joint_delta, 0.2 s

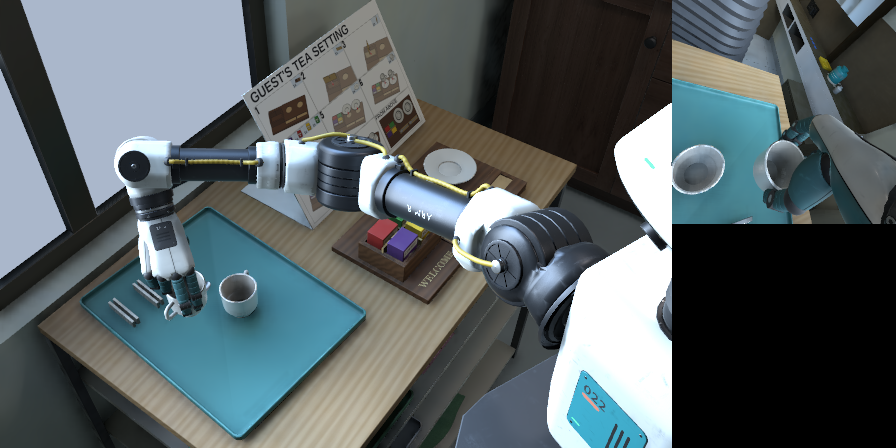R joints 21 72 65 103 -104 -97, 342 -591 137, 0 0 -100, 18 98 -1, 58, tips 15 9 124, 24 81 126, 6 82 125, -10 40 58, -21 40 53. Torso joints 290. Base. Camera 489 175 1061, -34 -60 -72, -87 50 -1

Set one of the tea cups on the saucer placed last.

R499502500504499501485t500509500i499496500m500496499r500501499l500501499 B500500500
